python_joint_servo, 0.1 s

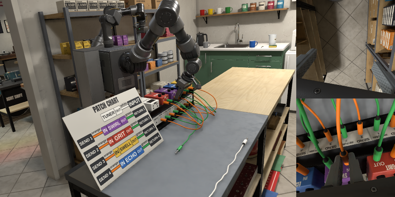R joints 1 136 -47 133 -22 40 14, 205 -459 151, -15 48 -86, -96 -29 0, 13. L joints 148 18 -138 79 -84 56 130, 529 281 405, 0 0 -100, 0 100 0, 110. Torso joints 710. Base. Camera -679 -1401 576, 55 77 -31, 79 -60 -9
right.servo_j([0.017, 2.374, -0.829, 2.320, -0.386, 0.700, 0.250])
right.gripper.move(0.013)
left.servo_j([2.578, 0.308, -2.400, 1.372, -1.468, 0.985, 2.266])
left.gripper.move(0.110)
torso.move(0.710)
base.move(0.000, 0.000, 0.000)

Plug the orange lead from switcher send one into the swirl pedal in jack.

right.servo_j([0.048, 2.346, -0.814, 2.355, -0.413, 0.691, 0.274])
right.gripper.move(0.000)
left.servo_j([2.579, 0.312, -2.403, 1.372, -1.467, 0.985, 2.261])
